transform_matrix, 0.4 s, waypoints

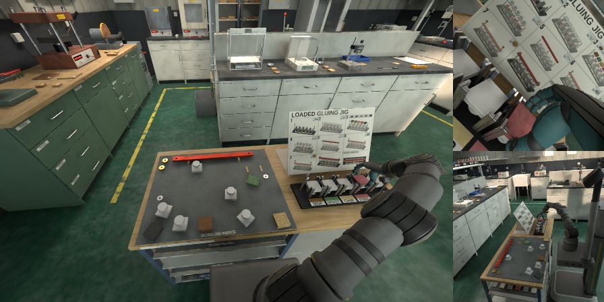R 409 -463 75, 0 0 -100, 100 1 0, 56, tips 13 4 105, 18 74 106, 3 73 105. Base. Camera 23 149 632, 74 -8 -67, -10 -99 0
matrix: -0.006 1.000 0.001 0.409 1.000 0.006 0.004 -0.463 0.004 0.001 -1.000 0.075; gripper: 0.056; thumb: 0.013 0.004 0.105; index: 0.018 0.074 0.106; middle: 0.003 0.073 0.105
base: 0.000 0.000 0.000

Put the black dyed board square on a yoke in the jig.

matrix: -0.130 0.991 -0.003 0.440 0.991 0.130 -0.002 -0.318 -0.001 -0.003 -1.000 0.105; gripper: 0.057; thumb: 0.013 0.005 0.105; index: 0.017 0.073 0.106
